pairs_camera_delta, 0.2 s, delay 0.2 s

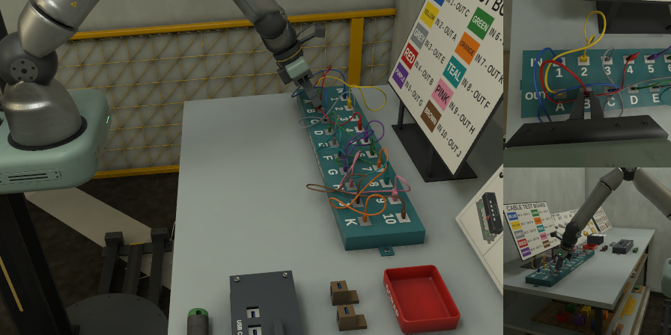R 156 -164 1308, 51 76 40, 7 43 -90, 10. Camera 656, -5 -83 -55

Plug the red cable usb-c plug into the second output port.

position x=+3 y=+0 z=+1 rotation rx=+0.0 ry=+0.0 rz=+0.1 grip=-9
